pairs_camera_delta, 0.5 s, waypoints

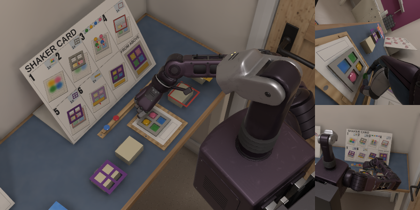R -43 20 1351, -27 37 89, -61 64 -46, 7, tips 15 25 90, 15 52 92, 5 37 56, -8 35 50, -18 34 45. Base. Camera 1150, 0 -57 -82

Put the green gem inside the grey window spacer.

position x=+31 y=+50 z=-14 rotation rx=-1.1 ry=+0.5 rz=-1.0 grip=-7 thumb thumb_x=+1 thumb_y=+5 thumb_z=-2 index index_x=+1 index_y=-4 index_z=-2 middle middle_x=+0 middle_y=+0 middle_z=+0 ring ring_x=+0 ring_y=+0 ring_z=-1 little little_x=+0 little_y=+0 little_z=-1
